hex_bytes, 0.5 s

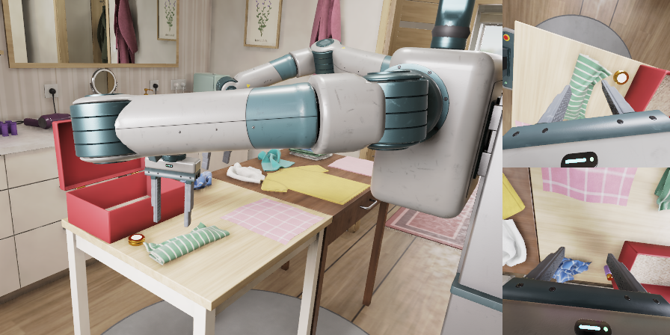R -96 395 1302, -12 99 8, -59 -1 -81, 98. L -175 441 928, -1 100 1, -98 -1 19, 71. Base. Camera 534, 2 30 95, 100 -7 0

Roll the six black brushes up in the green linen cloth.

62168781B7F97927FD26A73B75684F803807C23626800800800
